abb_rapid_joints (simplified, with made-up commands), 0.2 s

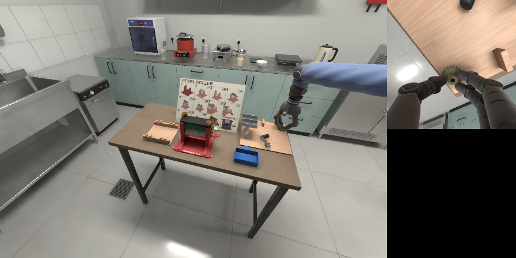R joints 102 44 -118 68 -72 7 75, 938 -549 43, 10 -11 -99, 77 64 1, 18, tips 0 -21 176, 15 20 178, -15 19 178. Torso joints 682. Base. Head 2 39. Camera 143 -4 649, 77 3 -63, 4 -100 0
MoveAbsJ [101.7,44.0,-117.5,67.7,-72.3,6.8,74.5], v10, fine, tool0;
g_MoveTo 17.8;
Set_thumb [0.0,-20.7,176.2];
Set_index [15.2,20.4,178.1];
Set_middle [-15.2,18.9,178.1];
Set_torso [682.1];
Set_base [0.0,0.0,0.0];
Set_head [2.1,39.0];

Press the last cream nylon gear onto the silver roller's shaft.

MoveAbsJ [101.7,44.0,-117.6,67.7,-72.4,6.7,74.5], v20, fine, tool0;
g_MoveTo 0.0;
Set_thumb [0.0,-0.7,168.2];
Set_index [15.2,3.4,172.1];
Set_middle [-15.2,2.9,172.0];
